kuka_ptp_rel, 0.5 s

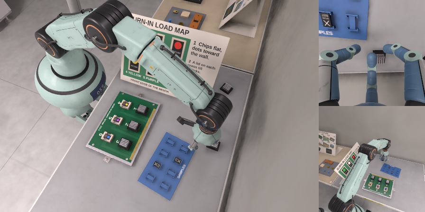R joints 17 45 63 5 62 -73, 602 -177 60, 4 2 -100, 58 81 3, 35, tips 0 -34 147, 29 17 147, 8 -4 131. Torso joints 253. Camera 548 -448 790, -18 44 -88, 95 31 -4

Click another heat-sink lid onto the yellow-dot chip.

PTP_REL {A1 -2.80, A2 14.09, A3 -27.71, A4 -1.68, A5 15.54, A6 3.79}
GRIP(35.5)
